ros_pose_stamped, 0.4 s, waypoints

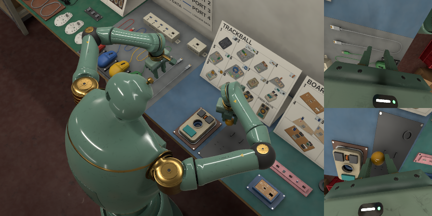R 500 -150 92, 1 0 -100, 45 -89 1, 38. L 449 237 116, 0 -1 -100, -100 -2 0, 36. Base. Camera -178 -669 1551, 30 45 -84, 74 -67 -9
right_pose: {position: {x: 0.5001, y: -0.1499, z: 0.0924}, orientation: {x: 0.973, y: 0.229, z: 0.006, w: 0.003}}
right_gripper: {position: 0.0380}
left_pose: {position: {x: 0.4493, y: 0.2368, z: 0.1164}, orientation: {x: 0.714, y: -0.700, z: 0.002, w: 0.002}}
left_gripper: {position: 0.0358}
base: {forward: 0.0000, left: 0.0000, turn_left: 0.000}

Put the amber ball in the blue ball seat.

right_pose: {position: {x: 0.4356, y: -0.0740, z: 0.0906}, orientation: {x: 0.981, y: 0.192, z: 0.002, w: -0.003}}
right_gripper: {position: 0.0004}
left_pose: {position: {x: 0.4493, y: 0.2368, z: 0.1165}, orientation: {x: 0.714, y: -0.700, z: 0.002, w: 0.002}}
